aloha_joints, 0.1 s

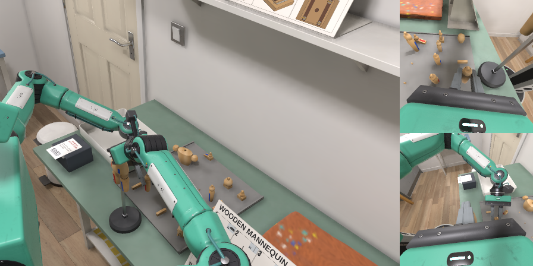R joints 92 11 -84 108 -70 39 -19, 385 229 1091, -28 80 -54, 94 33 0, 0. L joints 73 77 -95 110 -42 46 -83, 491 284 874, 8 -82 -57, -100 -10 -1, 21. Torso joints 592. Base. Camera 247 -639 1795, 34 73 -60, 92 -39 5
[1.277, 1.349, -1.658, 1.922, -0.736, 0.808, -1.457, 0.19, 1.614, 0.191, -1.473, 1.886, -1.221, 0.681, -0.335, 0.00, 0.592, 0.000, 0.000, 0.000]

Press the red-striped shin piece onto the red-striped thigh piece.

[1.267, 1.460, -1.649, 2.053, -0.762, 0.800, -1.438, 0.00, 1.615, 0.191, -1.473, 1.887, -1.221, 0.681, -0.334, 0.01, 0.592, 0.000, 0.000, 0.000]
